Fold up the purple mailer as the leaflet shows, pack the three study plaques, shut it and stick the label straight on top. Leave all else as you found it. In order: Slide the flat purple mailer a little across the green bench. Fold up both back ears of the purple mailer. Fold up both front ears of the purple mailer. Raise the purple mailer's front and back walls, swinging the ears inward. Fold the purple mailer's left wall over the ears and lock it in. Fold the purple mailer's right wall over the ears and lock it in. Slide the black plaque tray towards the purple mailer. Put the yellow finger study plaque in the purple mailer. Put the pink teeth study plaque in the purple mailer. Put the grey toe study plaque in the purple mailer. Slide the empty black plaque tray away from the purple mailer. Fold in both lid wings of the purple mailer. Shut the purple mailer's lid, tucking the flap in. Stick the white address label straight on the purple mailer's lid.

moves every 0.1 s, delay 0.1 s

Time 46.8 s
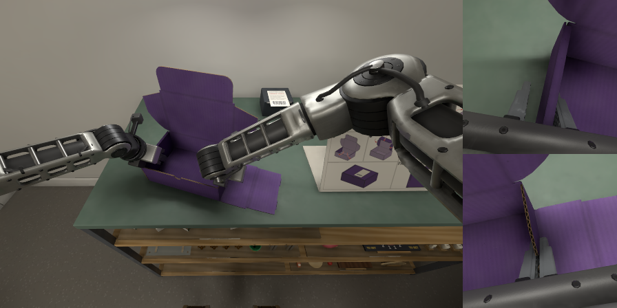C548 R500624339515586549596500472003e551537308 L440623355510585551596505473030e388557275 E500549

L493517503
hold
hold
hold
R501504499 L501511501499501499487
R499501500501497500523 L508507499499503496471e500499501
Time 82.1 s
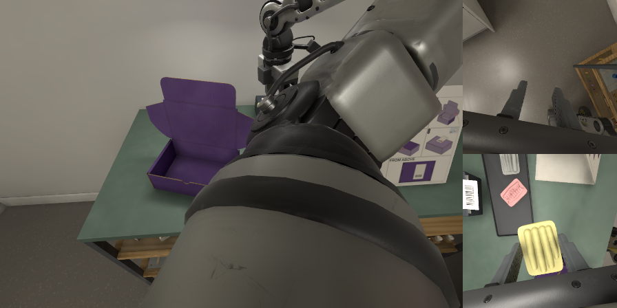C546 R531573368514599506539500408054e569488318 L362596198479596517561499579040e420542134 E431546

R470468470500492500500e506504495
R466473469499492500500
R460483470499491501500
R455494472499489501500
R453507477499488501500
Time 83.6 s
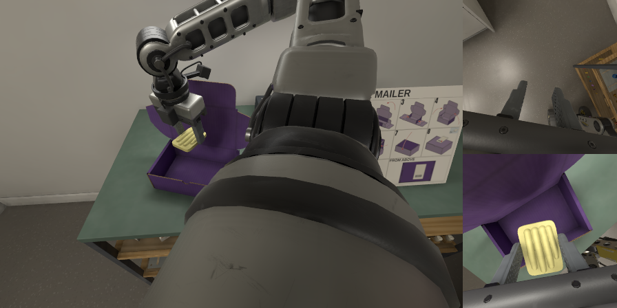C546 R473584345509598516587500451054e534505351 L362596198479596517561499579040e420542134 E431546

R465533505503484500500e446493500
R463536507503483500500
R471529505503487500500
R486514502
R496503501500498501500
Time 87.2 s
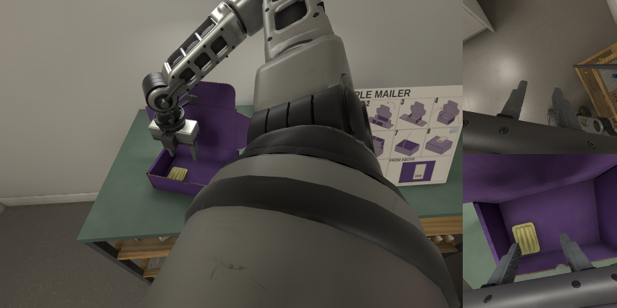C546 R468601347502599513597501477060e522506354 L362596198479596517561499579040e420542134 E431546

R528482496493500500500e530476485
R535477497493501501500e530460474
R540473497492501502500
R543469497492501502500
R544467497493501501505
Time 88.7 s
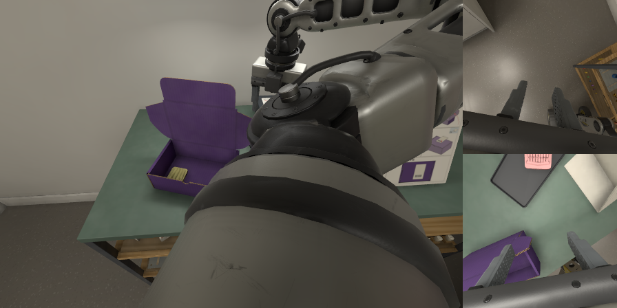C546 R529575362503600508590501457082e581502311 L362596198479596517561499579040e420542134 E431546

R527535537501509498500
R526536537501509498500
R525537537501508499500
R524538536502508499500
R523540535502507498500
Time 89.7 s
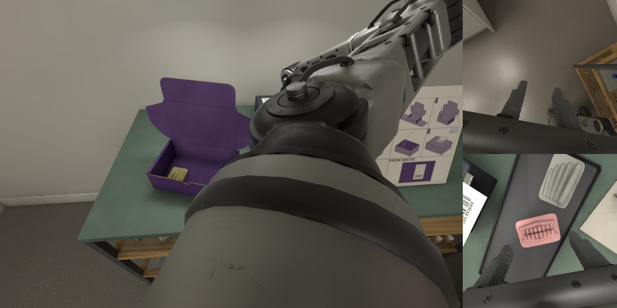C546 R553616396510599512577500436086e572519334 L362596198479596517561499579040e420542134 E431546

hold
hold
R501513502505499497503
R502525504508499494500
R502525504
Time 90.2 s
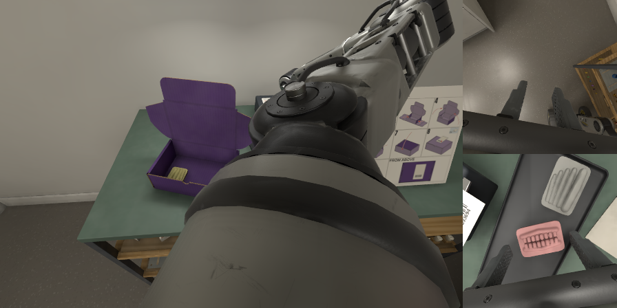C546 R554621397514598517577500436089e570520337 L362596198479596517561499579040e420542134 E431546

R502516503502499498500
R501507502
R500502500
hold
R500500500500500500497
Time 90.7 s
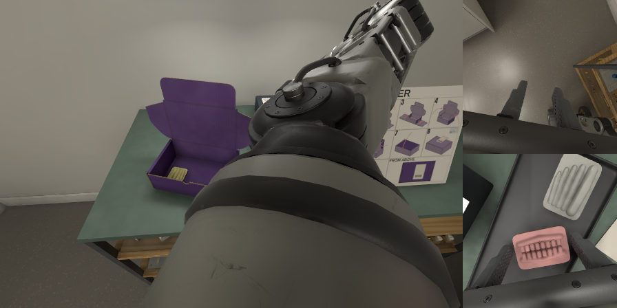C546 R554627398516597520578500437089e566522341 L362596198479596517561499579040e420542134 E431546

hold
R500500500500500500497
hold
R500500500500500500497
hold
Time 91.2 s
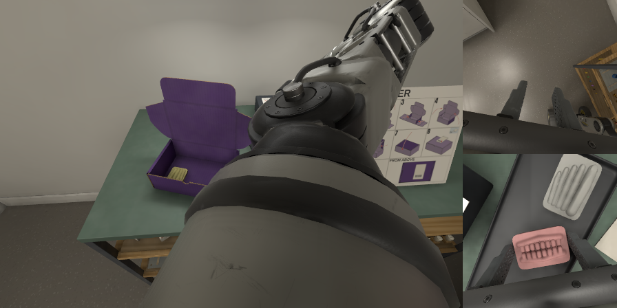C546 R554627398516597520578500437080e566522341 L362596198479596517561499579040e420542134 E431546

R500500500500500500497
hold
R500500500500500500497
hold
R500499500
R499490498
R496478495e511492489
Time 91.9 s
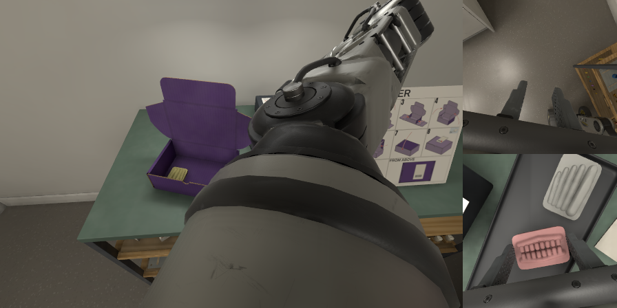C546 R554626398516597520578500437077e566522340 L362596198479596517561499579040e420542134 E431546

R490466488e516485482
R484459481e517482479
R482455477499500500500
R481455476
R481456476
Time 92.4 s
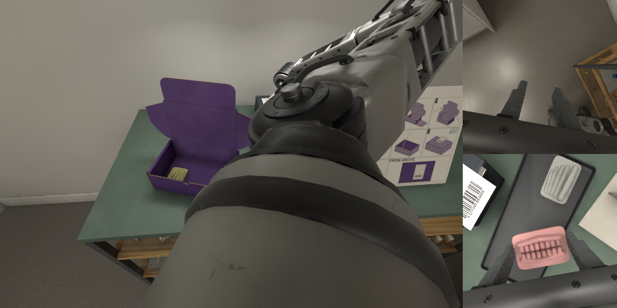C546 R548609391516597520578500437077e573514331 L362596198479596517561499579040e420542134 E431546

R481456475
R480456475e509486480
R480457474
R479458474
R479458473499500501500
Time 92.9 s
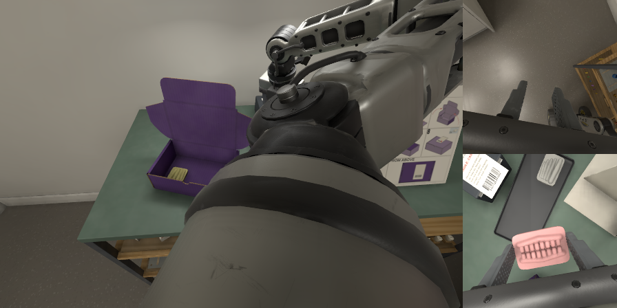C546 R538585378516597520578500437077e578505321 L362596198479596517561499579040e420542134 E431546

R478459472
R476460472e504501494
R474461472499499500500e503509502
R472463472499498501500e498505507
R468467471498497501500
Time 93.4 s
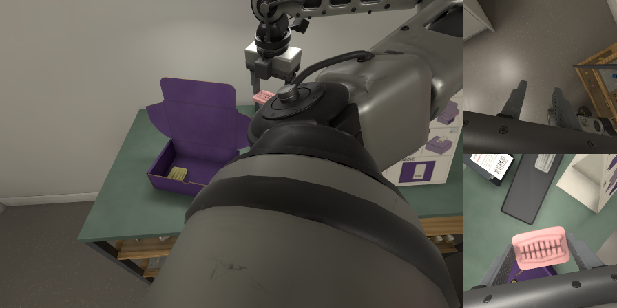C546 R526563363516597520578500438077e579503316 L362596198479596517561499579040e420542134 E431546

R463473471498496501500
R457486475497494501500e478491526
R453500480497492502500e471494533
R453517489498491501500e467501539
R457531497499490501500
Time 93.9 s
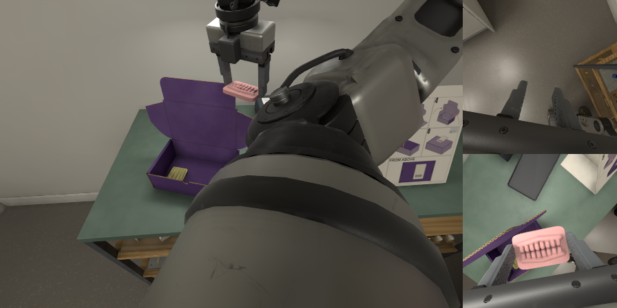C546 R506552350513597519584500445077e570499327 L362596198479596517561499579040e420542134 E431546

R463541504500490500500
R468545508501490500500
R472547511502491500500
R475548512502491500500
R477550514503491500500
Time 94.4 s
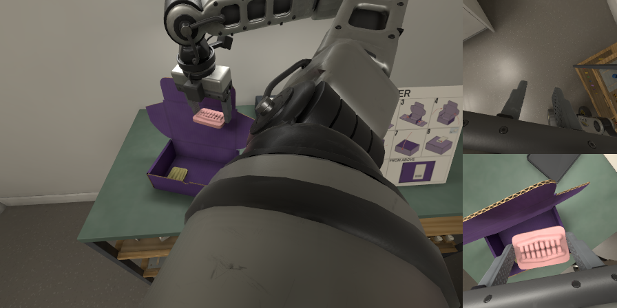C546 R488572352510597523592499461077e553509346 L362596198479596517561499579040e420542134 E431546

R479550515503491499500
R481550515503491499500
R483547515503492500500
R489531509502495500500
R496512503501498500500
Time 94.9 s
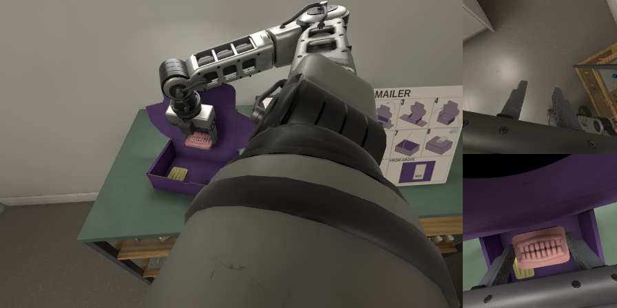C546 R477598360508595529597500476077e542528354 L362596198479596517561499579040e420542134 E431546

hold
hold
R500501500
hold
R500501500
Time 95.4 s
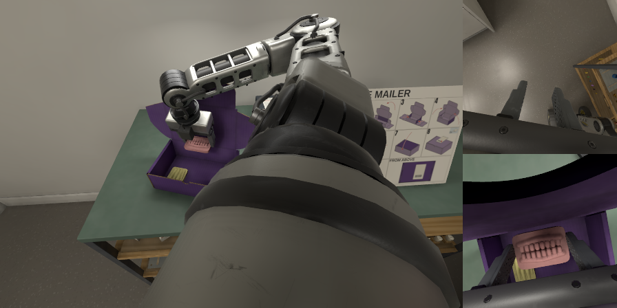C546 R476601361507595530597500477077e541531354 L362596198479596517561499579040e420542134 E431546

hold
hold
hold
R499520500
R499540500
R500547499
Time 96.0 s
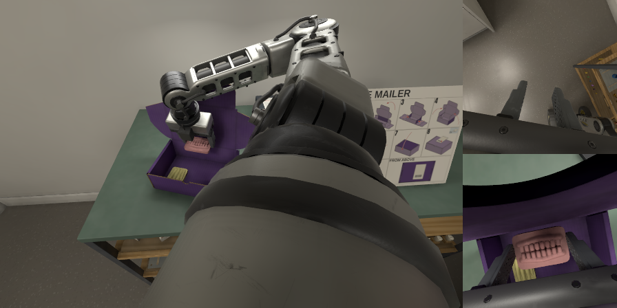C546 R476604361507595530597500477077e541533355 L362596199479596517561499579040e420542134 E431546

R500540500
R500531500
R500522500
R500517499
R500514500500500500507
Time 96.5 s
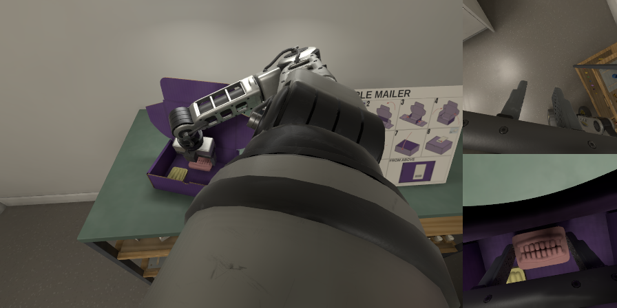C546 R476623361507595530597500477077e538544354 L362596198479596517561499579040e420542134 E431546

R500508500
R500502500
hold
R500499500
R500489500
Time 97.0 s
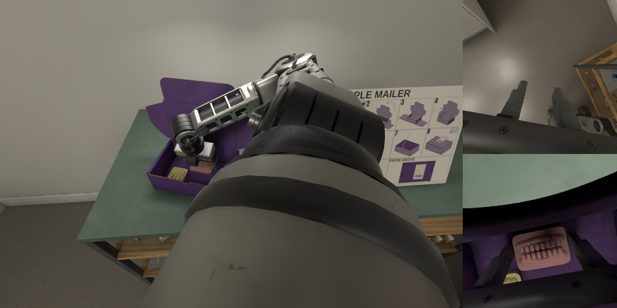C546 R476627361507595530597500477084e538547354 L362596198479596517561499579040e420542134 E431546

R500475500
R500459500
R501450498499500500500
R509450490494501502500
R519456481488502503500
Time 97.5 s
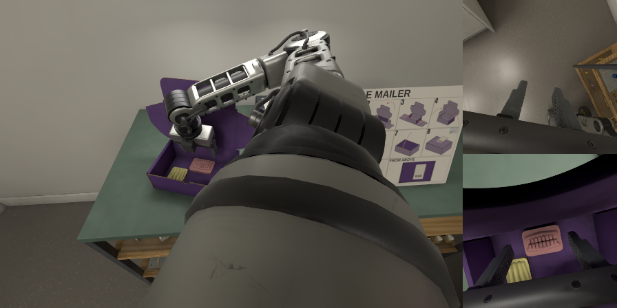C546 R476609360507596529597500477084e540537355 L362596198479596517561499579040e420542134 E431546

R525458476485502503500e524431482
R526458477485501503500
R527457480487501503500
R528457483489501503500
R530458487491501502500
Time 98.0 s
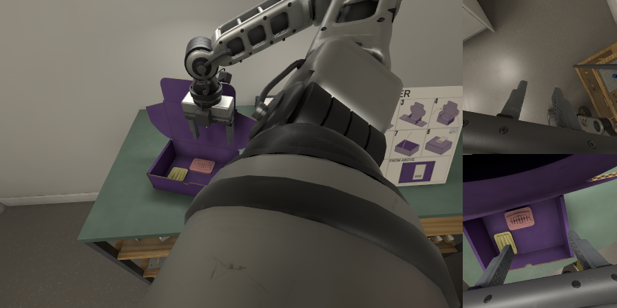C546 R490586349501600506597500475084e553504344 L362596198479596517561499579040e420542134 E431546

R532459491494500501497
R536461499498500500500e535488455
R539465507502501499500e537505460
R543475517506503498500e536520468
R545487526509506497497e531528476
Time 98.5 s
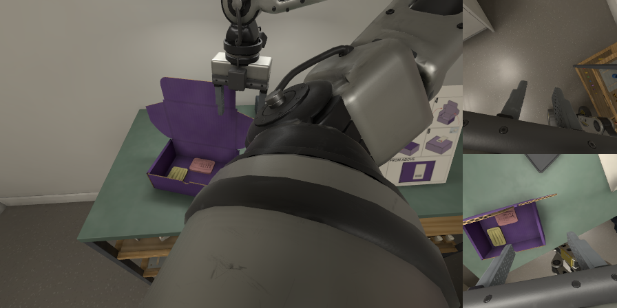C546 R508565348500600502596501474081e571494321 L362596199479596517561499579040e420542134 E431546

R544502533511509495500e524532486
R541514537512512495497e517532493
R537523537511514495500e509520497
R534529536509515495500e502508502
R532533534508516495500e497503507
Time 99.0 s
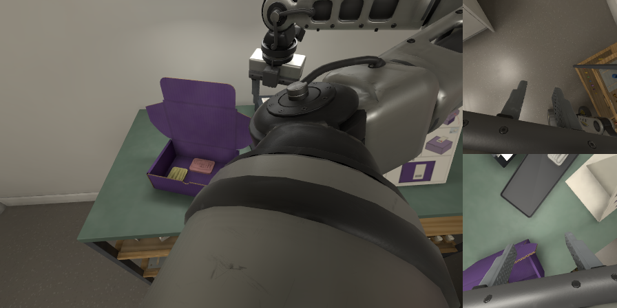C546 R529571365509598520589501455075e583509313 L362596198479596517561499579040e420542134 E431546

R531535533507517495497e495503512
R530536532506517495500e493504516
R530536531506517495497e492507519
R531537530505518495500e491510521
R531536529504518496500e489512523
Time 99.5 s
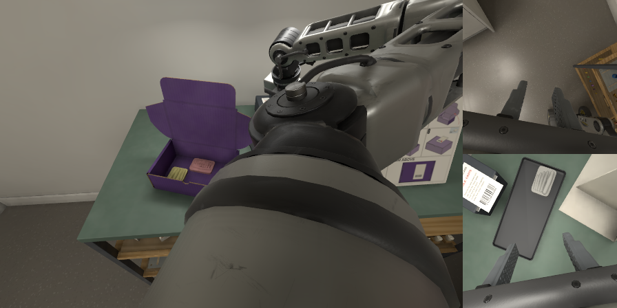C546 R545589381524594524571500430069e581511319 L362596198479596517561499579040e420542134 E431546

R532536529504518496500e487513524
R533536528503518496500e486515524
R534535526502518496500e485517524
R536533525502518497500
R539531524502519497500
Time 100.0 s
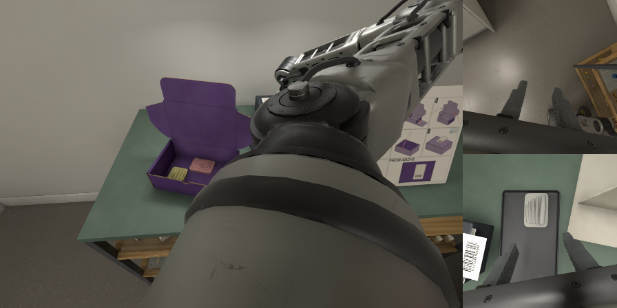C546 R562608395537591518544499410069e574519331 L362596198479596517561499579040e420542134 E431546

R539527522501517497500
R525516514501510498500
R510505506501504499500
hold
hold
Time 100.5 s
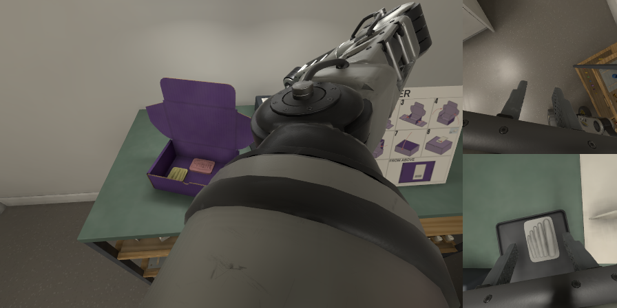C546 R575617402542590511525500403069e567525340 L362596198479596517561499579040e420542134 E431546

hold
Re497497502
Re494493504
Re490488506
Re489487506
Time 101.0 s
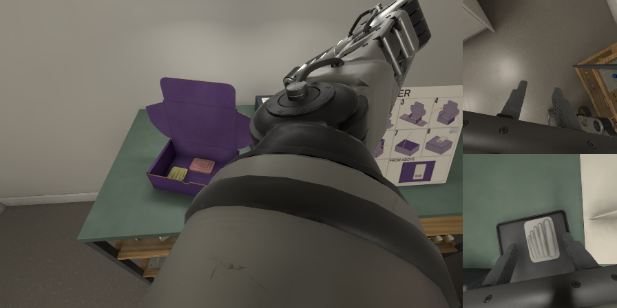C546 R575617402542590511525500403069e566524340 L362596198479596517561499579040e420542134 E431546

Re489489506
Re490491505
Re490492505
Re490492505
Re490493505
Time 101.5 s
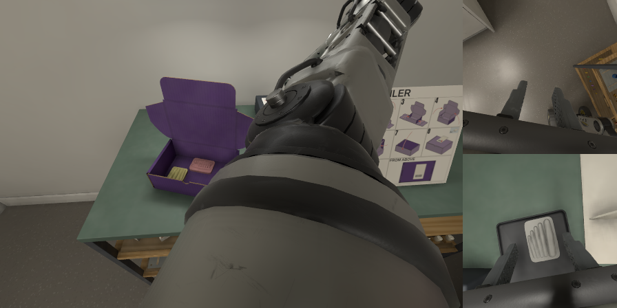C546 R575616402543590511525500403069e560518344 L362596198479596517561499579040e420542134 E431546

Re489493505
hold
hold
hold
R501501500500500501500
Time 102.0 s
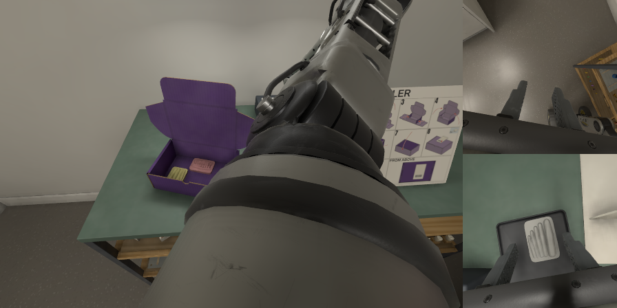C546 R575616402542590511525500403069e556516346 L362596198479596517561499579040e420542134 E431546

R503507499499499506500
R505513499497499510500
R506516501498499509500
R505516502499500506500
R504515501499500503500
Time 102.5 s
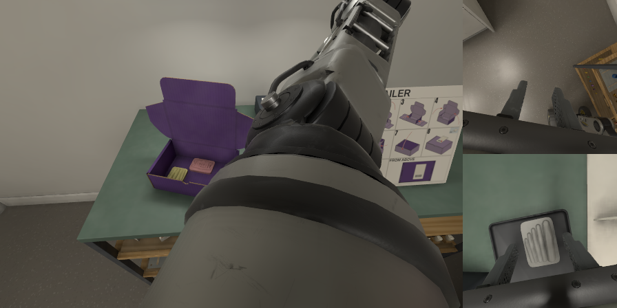C546 R577621402533594509526500403069e557519346 L362596198479596517561499579040e420542134 E431546

R503513501
R502508501
hold
hold
R499500499500500500497
hold
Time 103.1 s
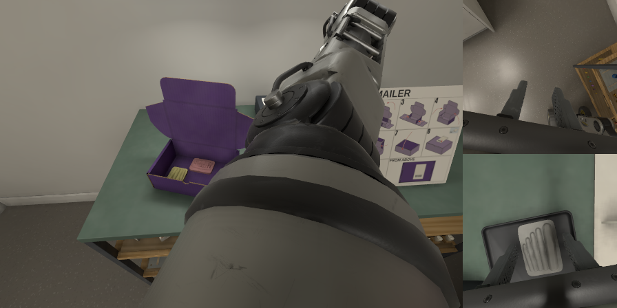C546 R578626403530595508526500404069e556523347 L362596198479596517561499579040e420542134 E431546

R500500500500500500497
hold
R500500500500500500497
hold
R500500500500500500497
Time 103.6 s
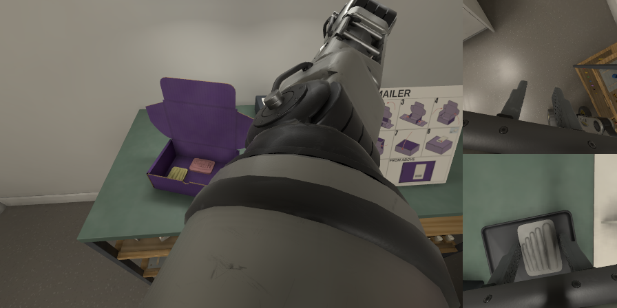C546 R578626402530595508526500404060e556523347 L362596198479596517561499579040e420542134 E431546

hold
R500500500500500500497
hold
R500500500500500500497
hold
R500499500
R497490499
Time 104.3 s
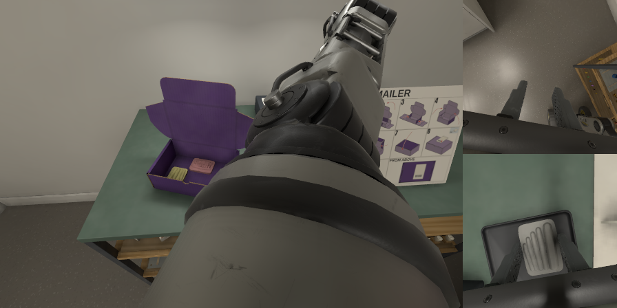C546 R578626402530595508526500404054e556523347 L362596198479596517561499579040e420542134 E431546

R493478498500499501500
R485466494500495502500
R476459491499490504500
R471456488498487504500
R470457486498486504500
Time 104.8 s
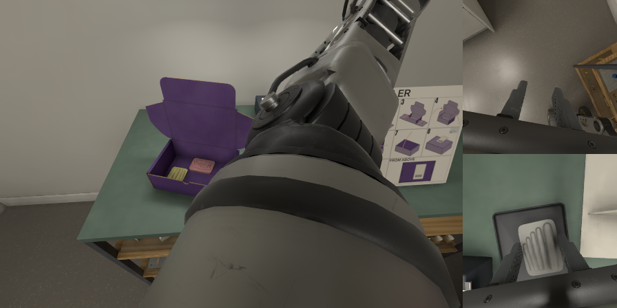C546 R572614400527596510533501406054e561512342 L362596198479596517561499579040e420542134 E431546

R470458484498486504500
R470459481497486504500
R470460479497486504500
R469462476497486504500
R469464473497486504500e510483474
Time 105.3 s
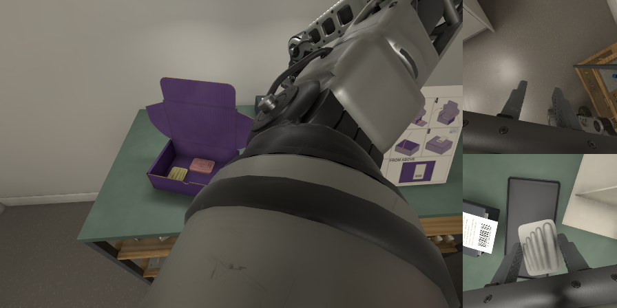C546 R556591391517598512556500417054e566496329 L362596198479596517561499579040e420542134 E431546

R469466471497485503500
R469468468497485503500
R468472465496486503500
R467476463495486504500e515504479
R467480461495485504500e524521484
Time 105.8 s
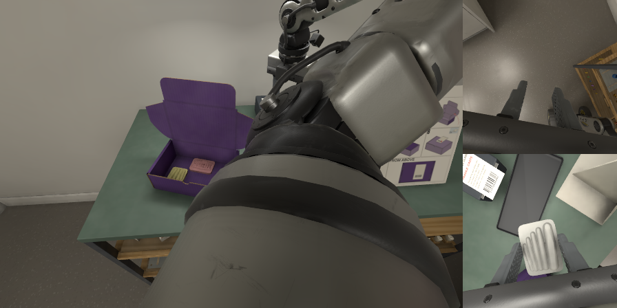C546 R539573375509599511576500435054e570487315 L362596198479596517561499579040e420542134 E431546

R467486459495485504500e525531493
R465491458494486504500e520535503
R462499459492486504500e512538516
R460507461490487504500e502529524
R459516465489488504500
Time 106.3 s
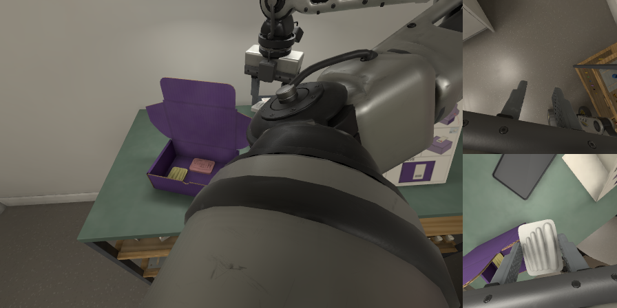C546 R521567354501600503590500457054e580502313 L362596198479596517561499579040e420542134 E431546

R459524470489489504500
R461531477490491504500
R464537483493493503500e472510538
R467541489497495501500
R469543493501497500500
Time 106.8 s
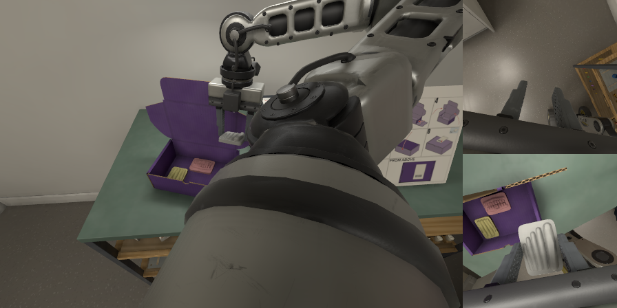C546 R501580340496599486597500474054e571509332 L362596198479596517561499579040e420542134 E431546

R472545497507498499500
R477543500511499498500
R486527501509500499500
R494509501504500500500
hold
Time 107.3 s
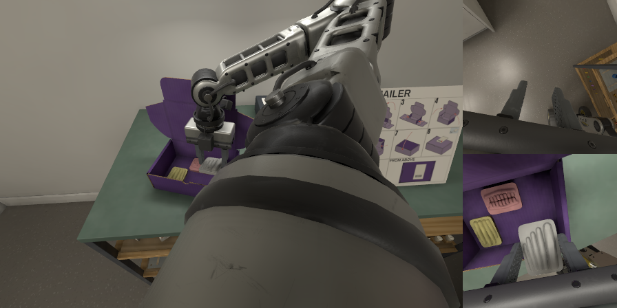C546 R488602338499600496597500478054e555519347 L362596198479596517561499579040e421542134 E431546

hold
hold
hold
R501499500
hold
R501499500
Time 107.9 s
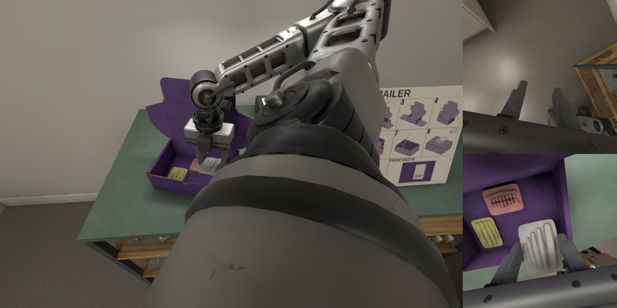C546 R488602339499600497598500478054e554519348 L362596198479596517561499579040e420542134 E431546

hold
hold
hold
R500510501504500499500
R500520501508500498500
R500524500510500497500
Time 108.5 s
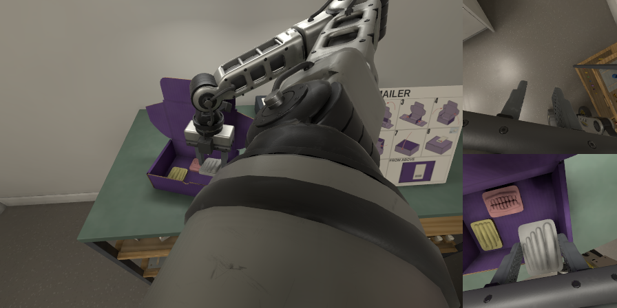C546 R488604339500600501598500478054e554520348 L362596198479596517561499579040e420542134 E431546

R500524500511500498500
R500529500511500498500
R500533500511500498500
R500530500509500498500
R500522500506500499500
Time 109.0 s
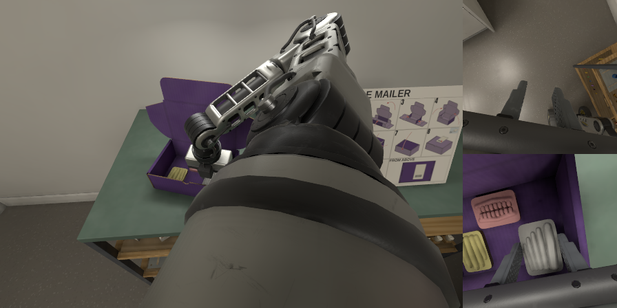C546 R488620339504598520598500478054e545530353 L362596198479596517561499579040e420542134 E431546

R500516500504500499500
R500514500503500499506
R500509500
hold
hold
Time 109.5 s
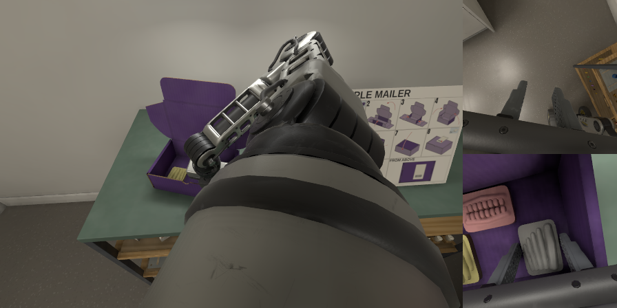C546 R488627339506597526597500478060e540538355 L362596198479596517561499579040e420542134 E431546

R500497500
R500488500497500501500
R500477500494500502500
R500472500492500502500
R500471499491500502500
R499471499491500502500
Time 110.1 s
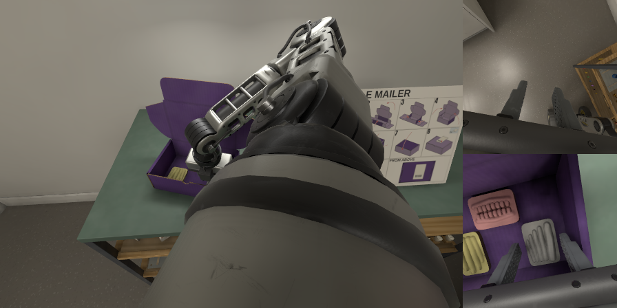C546 R488619339504598519597500478060e544531354 L362596198479596517561499579040e420542134 E431546

R499469501490500502500
R497463507488500502500e521482488
R496455512487501503500
R505452509488502503500
R517452505492503502500
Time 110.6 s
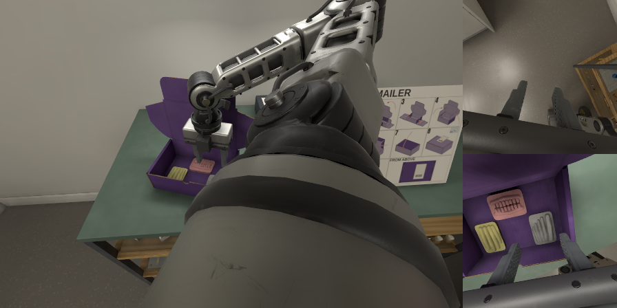C546 R487599341499600499597500477060e555519348 L362596198479596517561499579040e420542134 E431546

R529455503495505501500
R536460502498507500500
R541465504499509499500e535482458
R544471507500510499503
R546479515500512499500
